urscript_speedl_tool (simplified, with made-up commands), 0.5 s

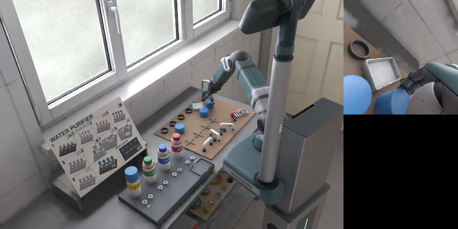R 162 1104 1696, 18 98 11, -51 0 86, 49, tips 15 14 124, 22 78 125, 4 78 125. Base. Camera 1166, -4 57 82, 100 6 0

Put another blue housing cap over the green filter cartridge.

speedl(in_tool([0.122, -0.095, -0.133, -0.04, 0.00, -0.18]), a=5)
rq_move(165)
set_thumb([0.000, 0.000, 0.000])
set_index([0.000, 0.000, 0.000])
set_middle([0.000, 0.000, 0.000])
set_base([0.000, 0.000, 0.000])
